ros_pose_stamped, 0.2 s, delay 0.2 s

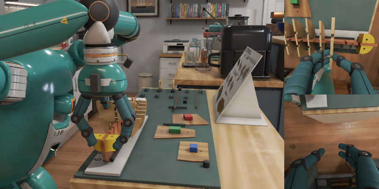R 435 -466 166, 2 1 -100, 100 0 2, 34, tips 0 -26 145, 12 25 146, -12 25 147. L 353 -165 156, 3 8 -100, 0 -100 -8, 1, tips 0 9 145, 12 -9 146, -12 -9 146. Base. Camera 596 -1004 384, -16 96 -23, 99 16 0
right_pose: {position: {x: 0.4354, y: -0.4662, z: 0.1663}, orientation: {x: 0.707, y: 0.707, z: 0.008, w: 0.004}}
right_gripper: {position: 0.0344}
right_thumb: {thumb_x: 0.0000, thumb_y: -0.0261, thumb_z: 0.1450}
right_index: {index_x: 0.0115, index_y: 0.0255, index_z: 0.1464}
right_middle: {middle_x: -0.0115, middle_y: 0.0253, middle_z: 0.1470}
left_pose: {position: {x: 0.3533, y: -0.1653, z: 0.1564}, orientation: {x: -0.999, y: 0.000, z: -0.013, w: 0.038}}
left_gripper: {position: 0.0005}
left_thumb: {thumb_x: 0.0000, thumb_y: 0.0088, thumb_z: 0.1447}
left_index: {index_x: 0.0115, index_y: -0.0089, index_z: 0.1462}
left_middle: {middle_x: -0.0115, middle_y: -0.0089, middle_z: 0.1460}
base: {forward: 0.0000, left: 0.0000, turn_left: 0.000}

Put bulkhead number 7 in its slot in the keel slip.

right_pose: {position: {x: 0.4353, y: -0.4663, z: 0.1663}, orientation: {x: 0.707, y: 0.707, z: 0.008, w: 0.004}}
right_gripper: {position: 0.0342}
right_thumb: {thumb_x: 0.0000, thumb_y: -0.0263, thumb_z: 0.1450}
right_index: {index_x: 0.0115, index_y: 0.0261, index_z: 0.1464}
right_middle: {middle_x: -0.0115, middle_y: 0.0252, middle_z: 0.1471}
left_pose: {position: {x: 0.3523, y: -0.1651, z: 0.1400}, orientation: {x: -0.999, y: 0.001, z: -0.013, w: 0.038}}
left_gripper: {position: 0.0003}
left_thumb: {thumb_x: 0.0000, thumb_y: -0.0069, thumb_z: 0.1367}
left_index: {index_x: 0.0115, index_y: 0.0036, index_z: 0.1406}
left_middle: {middle_x: -0.0115, middle_y: 0.0025, middle_z: 0.1407}
